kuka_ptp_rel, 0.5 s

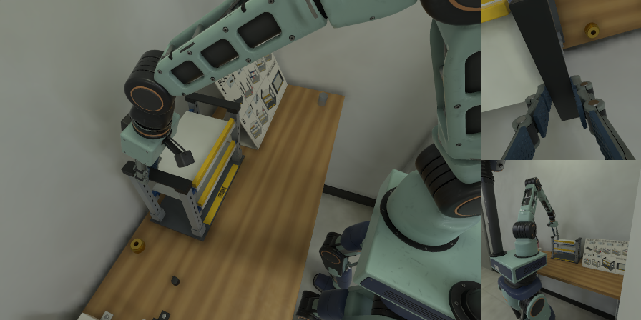R joints -32 25 -13 100 1 35 13, 586 198 1081, 37 6 -93, -14 99 0, 29. Torso joints 418. Base. Camera 216 395 1564, 33 -53 -79, -87 -50 -3

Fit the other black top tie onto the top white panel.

PTP_REL {A1 0.14, A2 0.72, A3 0.15, A4 0.68, A5 0.13, A6 -1.41, A7 -0.04}
GRIP(0.0)
